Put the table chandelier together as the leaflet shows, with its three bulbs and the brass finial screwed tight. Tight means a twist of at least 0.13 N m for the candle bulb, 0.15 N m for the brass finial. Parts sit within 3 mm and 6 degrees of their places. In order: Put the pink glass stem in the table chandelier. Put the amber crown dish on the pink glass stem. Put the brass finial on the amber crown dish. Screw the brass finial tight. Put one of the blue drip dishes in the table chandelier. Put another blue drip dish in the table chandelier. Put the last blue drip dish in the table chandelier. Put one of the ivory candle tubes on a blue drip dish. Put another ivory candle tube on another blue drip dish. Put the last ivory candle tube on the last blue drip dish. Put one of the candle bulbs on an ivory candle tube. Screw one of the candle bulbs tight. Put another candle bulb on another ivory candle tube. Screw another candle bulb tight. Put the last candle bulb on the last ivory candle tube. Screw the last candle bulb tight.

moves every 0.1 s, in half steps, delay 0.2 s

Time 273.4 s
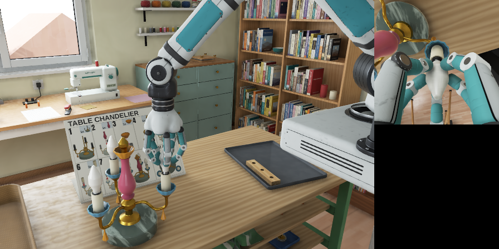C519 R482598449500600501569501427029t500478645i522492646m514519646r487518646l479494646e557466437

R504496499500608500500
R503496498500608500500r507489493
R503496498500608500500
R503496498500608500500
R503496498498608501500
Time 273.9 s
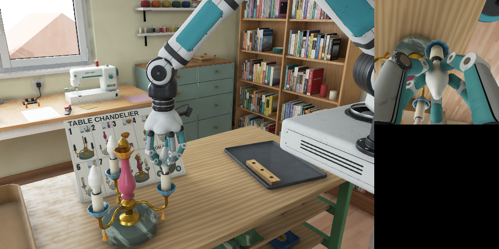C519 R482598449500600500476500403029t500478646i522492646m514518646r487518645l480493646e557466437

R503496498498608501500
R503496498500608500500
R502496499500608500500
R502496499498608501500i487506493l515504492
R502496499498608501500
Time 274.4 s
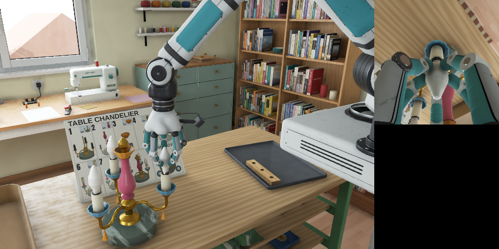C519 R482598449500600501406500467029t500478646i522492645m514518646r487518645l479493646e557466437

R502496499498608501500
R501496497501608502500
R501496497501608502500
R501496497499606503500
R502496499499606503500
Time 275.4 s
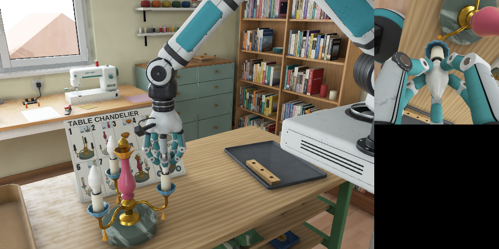C519 R482599449500600500507500600029t500478645i522493645m513518646r487518645l480493646e556467437

R500496500498608501500
R500496500500608500500t500507496i489505494m493490494r506491495l512502493
R502496499500608500500t500503499i496502498m497496498r502496498l505501498
R502496499501604502500t500499500i501500500m501500500r500501500l500500501
R503496501501572502500l499500500
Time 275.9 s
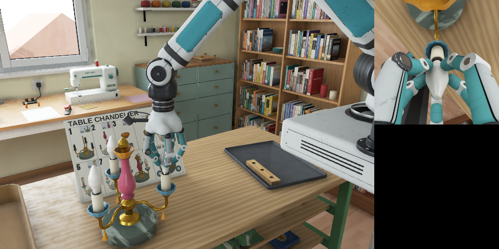C519 R482599449500600500588500548029t500478645i522493645m513519646r487518645l479493646e556467437

R503498501500530500500t500499500m500500499r500500499
Rt500499500i501500500m500501500r499500500l499499499
Rt500497500i502499500m501502500r498501500l498499500
Rt500498500m501502500r498501500l498499500
Rl499499500
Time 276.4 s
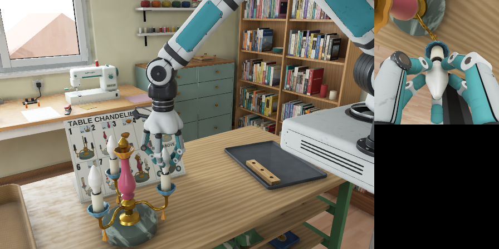C519 R482599449500600500600500508034t500476646i524492646m515520646r485520646l477493646e556467437

Rt500499500l498499500
R506498498t500498500i502500500m501501500r499501500l498499500
Rt500498501i502500501r499502501
Rt500498501l498500501
hold
Rl499500500
R503496501500484500500
R503496501500444500500
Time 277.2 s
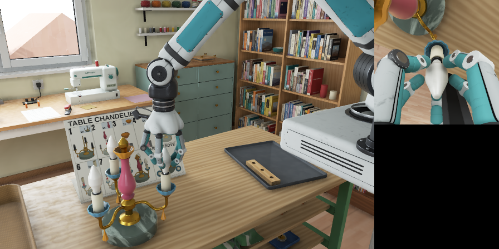C519 R482599449500600500600500508040t500472647i527492647m517522646r483523646l473492647e557467437

R502498499500410500500
R502498499501394502500
R503498498501392502500
R504498499500392500500
R503498501500392500500
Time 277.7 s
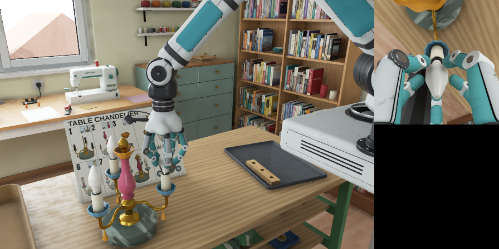C519 R482599449500600500580500560040t500472647i527492647m517522646r483523647l473492646e557467437

R503498501500392500500
R504498499502394499500
R503498498502394499500
R502498499500392500500
R503498501500392500500
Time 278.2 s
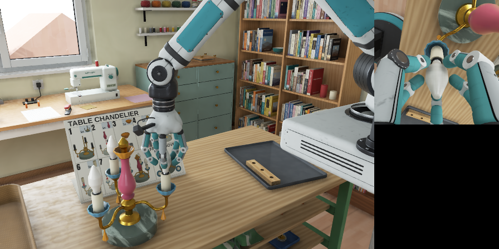C519 R482599449500600500493500600040t500472647i527492647m517522646r483523647l473492646e557466437

R503498501500392500500
R502496499500392500500
R502496499500392500500
R504498499500392500500
R504498499500394500500
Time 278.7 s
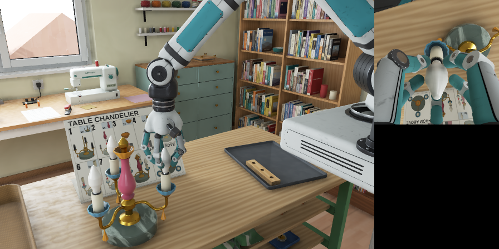C519 R482599449500600500412500548040t500472647i527492647m517522646r483523647l473492646e557467437

R503498501500394500500
R502498499502392499500
R503498498502392499500
R503498498500392500500
R503498501500392500500
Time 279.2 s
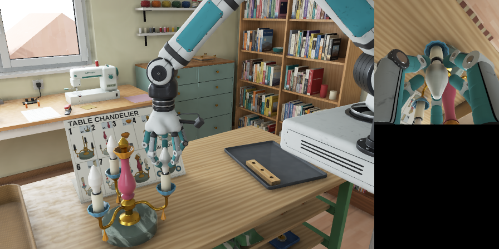C519 R482599449500600500412500453040t500472647i527492647m517522646r483523647l473492646e557467437

R503498501501392502500
R502498499501392502500
R503498498500394500500
R504498499500394500500
R503498501500392500500
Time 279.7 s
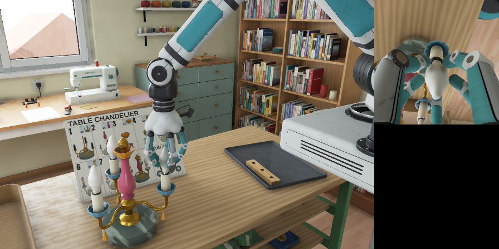C519 R482599449500600500491500400040t500472647i527492647m517522646r483523647l473492646e557466437

R503496501500392500500t500502500i498500500m499500500r501499500l501500500
R503496498500392500500t500505500i495501500m497497500r503496500l505501500
R503498498500398500500t500505500
R503498501501432502500t500504500i496501500r503496500l505501500
R503498501t500502499i497501499r501498499l502501499
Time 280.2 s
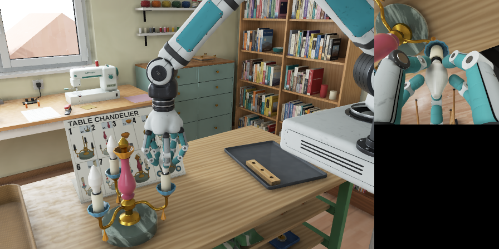C519 R482599449500600500578500438038t500474647i525492647m516522646r484522647l474492647e557466437

R504498499500496500500t500506497i492503496m496494497r505494496l507502496
Rt500508496i489503494m494492495r507491494l510504494
hold
R503496498500504500500i490503495m495493496
R503496498500540500500
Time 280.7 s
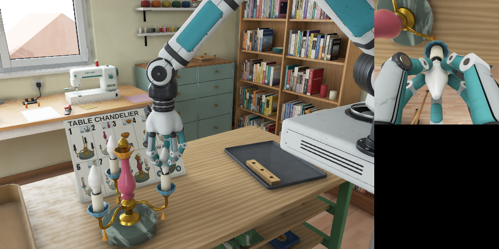C519 R482599449500600500593500464030t500477646i522493646m513519645r486518646l478493646e557467437

R503496498500582500500t500508496i489504495m495493496r507491495l510503495
R504496499500602500500t500509496i488505494m493491495r508490494l512503495
R504496499500606500500t500510495i486505493m492490494r509488493l513504494
R504496499500608500500i486505492l514504493
R503496498500608500500
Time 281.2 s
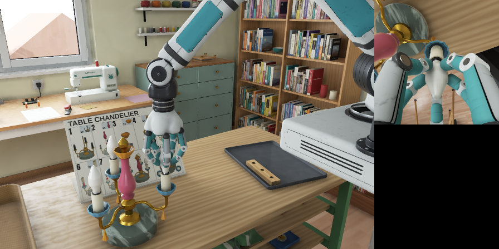C519 R482599449500600500566500425029t500477646i521493646m513518645r487518646l479493645e557467437

R503496498500608500500
R504496499500608500500
R504496499500608500500
R504496499500608500500
R503496498500608500500
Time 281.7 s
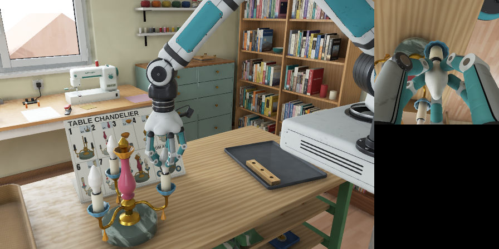C519 R482599449500600500473500404029t500478646i521493646m513518645r487518646l479493646e557467437

R503496498500608500500
R504496499500608500500
R504496499499608503500
R504496499499608503500
R502496499500608500500
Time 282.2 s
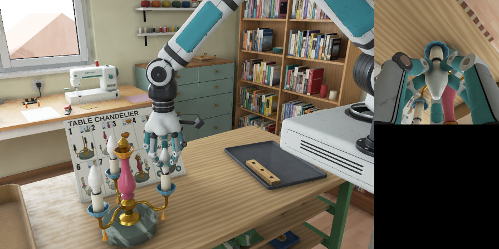C519 R482599449500600500404500470029t500478646i521493646m513518645r487518646l479493646e556467437

R502496499499608498500
R502496499498608501500
R504496499499608503500
R504496499500608500500
R502496499500608500500
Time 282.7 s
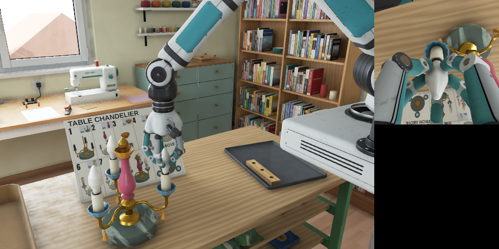C519 R482599449500600500423500564029t500478646i521493646m513518645r487518646l479493646e556467437

R502496499500608500500
R504496499499606503500
R504496499499606503500
R504496499500608500500
R502496499500608500500
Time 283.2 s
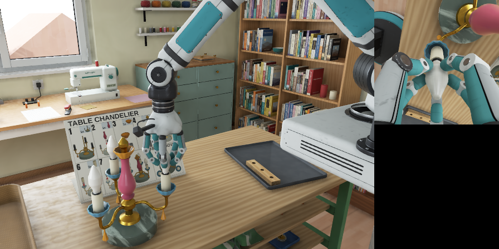C519 R482599449500600500511500599029t500478646i521493646m513518645r487518646l479493645e556467437

R502496499500608500500i486504493r508488492l512504493
R504496499498608501500t500505498i493502497m496495497r504494497l506502497
R504496499499608503500t500499500i500500501m500499500r501500500l500500501
R504496499501584502500i501500500m500501500r500501500l499500500
R503498498500542500500m500501500r500501500
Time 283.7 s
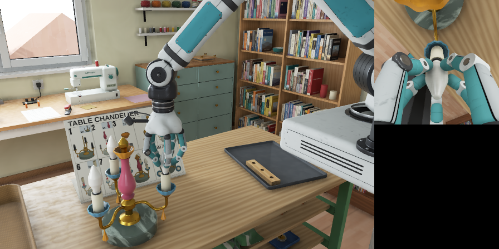C519 R482599449500600500589500545029t500478646i521493646m513518645r487518646l479493645e556467437

Rt500500499i501500499m500501499r499501499l500500499
R503498501t500499499i501500499m501501499l499499499
Rt500497500i502500500m502502500r498502500l498499500
R503498501500476500500i502500500
R503498498500434500500m500501500
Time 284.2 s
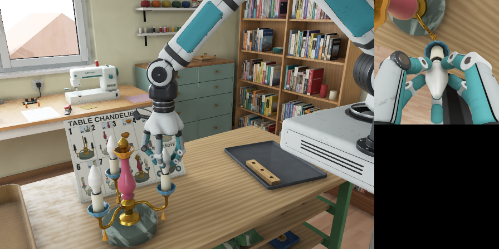C519 R482599449500600500600500508033t500475646i524492646m514520645r486520646l477493646e556467437

R503498498500404500500m500501501r499501501l498499501
R503498498500394500500t500499501i502500501m501501501r499501501
R503498501500394500500m501501501l498499501
R503498501501394502500t500499500i501499500r499501500
R503498501501394502500
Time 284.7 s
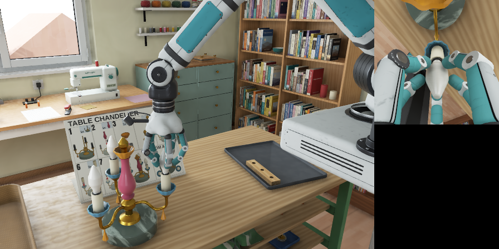C519 R482599448500600500577500563038t500473646i526492646m516522646r484522646l475492646e556467437

R503496498500392500500l499500500
R502496499502392499500
R503498501500394500500
R503498501500394500500t500503500i498501500m498498500r502497500l504501500
R504498499500394500500t500504500i496502500m497497500r503496500l505502500
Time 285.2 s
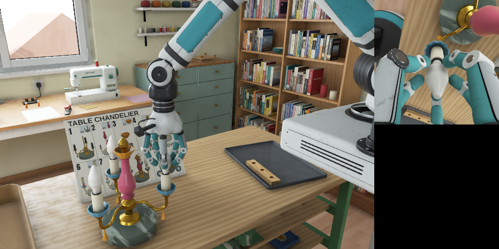C519 R482599449500600500490500599040t500472646i526491646m516522646r483523647l473491647e556467437

R503498498500416500500t500504500m497496500r503496500
R502498499500458500500t500504500i496502500m497496500r503496500l505502500
Rt500504500i496501500m501500500r503496500l505501500
Rt500500501i496501501r500500499l501500500
Rt500503498i495502497m496494497r504495497l506502496
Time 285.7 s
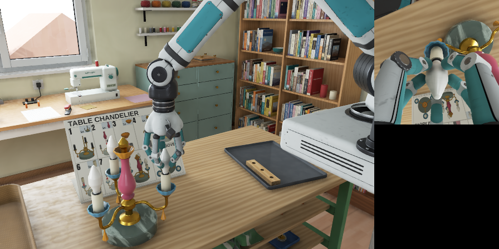C519 R482599449500600500423500564032t500476646i523493646m514520647r486520647l477493647e556467437

R503500498500524500500t500508496i489504494m492489494r508489493l512505493
R504500499500564500500t500512494i484505490m489485491r511485491l518506490
R504498499500594500500
R503498501500606500500t500510495m490487492
R502498499500606500500
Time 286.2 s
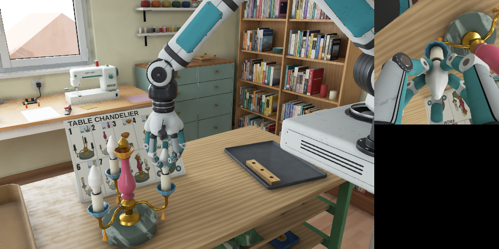C519 R482599449500600500446500584028t500478646i521493646m513518646r487518646l479493646e556467437

R503498498501606502500r509486492
R504498499501602502500l516505491
R504498499498586501500
R503498501498572501500i486505492m490488493r508487492l515505492
R503498501500566500500t500507497i490505495m491492495r505489495l512503495
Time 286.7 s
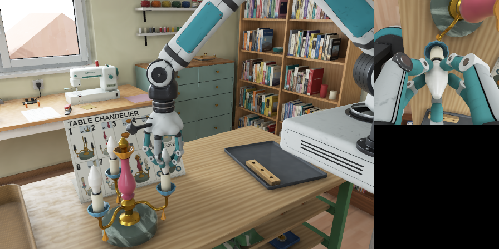C519 R482599449500600500537500593028t500478646i521493646m514517646r488518646l479493646e556467437

R502498499500564500500t500508496i488506494m490491494r505488494l514502494
R502498499500564500500t500510495i486507492m488490493r506486493l516502492
R503498501500560500500i485508492m487489492r506484492
R504498499500544500500i486510491m485490492r505483492l518500491
R504498499500530500500i488513492m484492492r503482492l519497491
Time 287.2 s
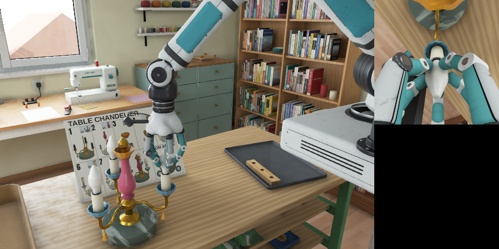C519 R482599449500600500583500556028t500478646i520490646m516516646r490520646l478496646e556467437

R503498501500492500500i488515492m482494493r501482492l519495492
Ri489516492r501481492l519494492
hold
Rt500511494m484493492r502482492l520495491
hold
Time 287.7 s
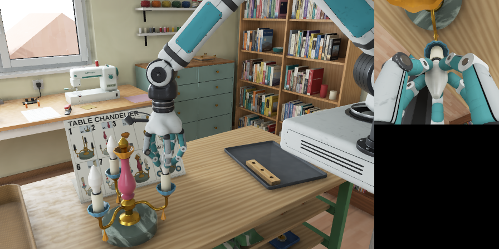C519 R482599449500600500586500550028t500478646i520492646m514516646r489519646l478495647e556467437

Rt500507497i492506496m492494496r503490496l512497495
Rt500501499i499501499m499499499r501498499l502500499
Rt500499500i500499500m501500500r500501500l499500500
Ri501500500m500501500
Rt500499500m500501500r499500500
Ri501500500m500501500r499500500l499499500
Rt500496500i504499500m502503500r497503500l496498500
Ri505499500m503504500r497504500
Ri503499500
Ri502500500m501503500r498502500l498498500
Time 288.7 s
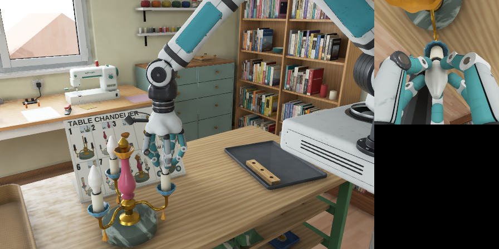C519 R482599449500600500587500550034t500474646i523491646m516518647r487521647l475494647e556467437

Rr498500500
Rm499502500
Ri501500500l500499499
hold
Rt500499500
R503490498t500497500i503500500m502502500r498502500l498499500
R503474498t500493500i506499500m504505500r496505500l494498500
R503454498t500491500i509497500m505508500r494508500l491497500
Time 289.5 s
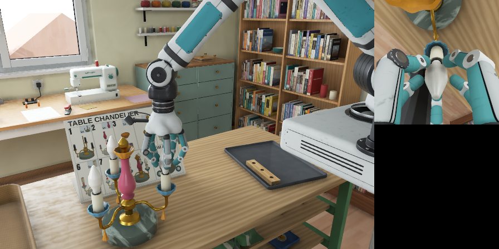C519 R482600449500600500587500550041t500471646i527491646m517523647r483523647l472491646e556467437

R504432499t500489500i511497500m506509500r493509500l489496500
R509418499t500492500i509497500m505507500r495507500
R519408496
R536408492
R557416488
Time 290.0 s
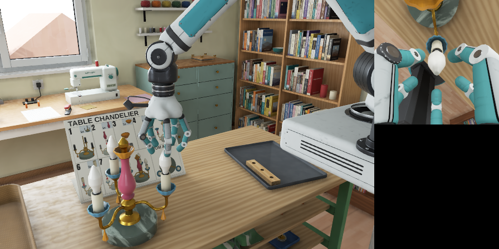C519 R482586449500600500587500550065t500459646i538488646m524533647r476533647l461487646e563461436

R572432485
R575452485
R566470487
R549482491
R533490495
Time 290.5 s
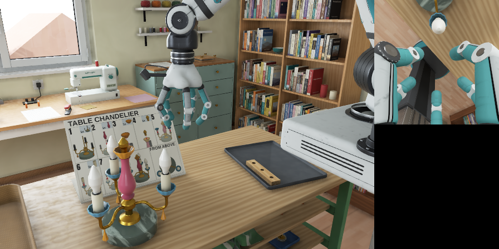C519 R497567446499600500587500550069t500457646i541487646m525534647r475534647l459487646e583450433

R518496498
hold
hold
hold
hold
hold
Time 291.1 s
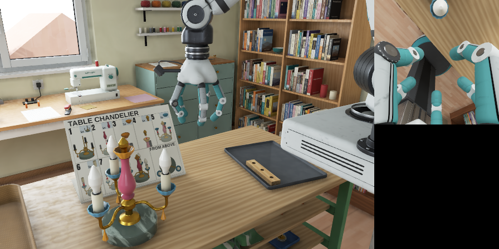C519 R504565444500600500587500550069t500457646i541487646m525534647r475534647l459487646e590448432

R501498502
hold
hold
hold
hold
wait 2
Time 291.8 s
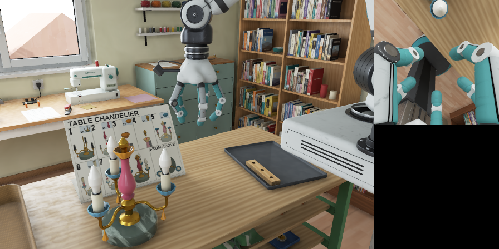C519 R504564444500600500587500550069t500457646i541487646m525534647r475534647l459487646e590448432

hold
hold
hold
hold
hold
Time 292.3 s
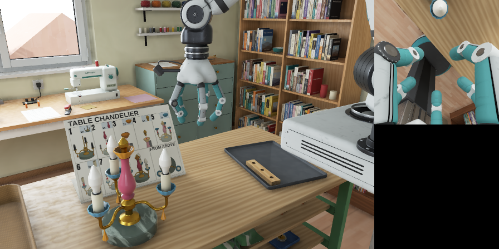C519 R504564444500600500587500550069t500457646i541487646m525534647r475534647l459487646e590448432

done
